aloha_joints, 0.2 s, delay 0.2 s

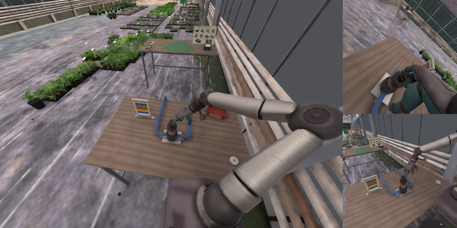R joints 49 49 74 106 -14 49 -71, 450 130 197, 0 0 -100, -5 100 0, 53, tips 15 2 124, 19 96 125, 6 44 74, -10 40 66, -22 39 59. Torso joints 744. Base. Camera 18 159 777, 66 5 -75, 8 -100 0
[0.862, 0.861, 1.289, 1.846, -0.241, 0.852, -1.239, 0.55, 0.015, 0.002, 0.124, 0.019, 0.096, 0.125, 0.006, 0.044, 0.074, -0.010, 0.040, 0.066, -0.022, 0.039, 0.059, 0.744, 0.000, 0.000, 0.000]

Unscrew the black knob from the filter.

[0.720, 0.889, 1.230, 1.727, -0.258, 0.860, -1.195, 0.51, 0.015, 0.002, 0.124, 0.014, 0.089, 0.126, 0.006, 0.044, 0.074, -0.010, 0.040, 0.066, -0.021, 0.039, 0.059, 0.744, 0.001, 0.000, -0.001]
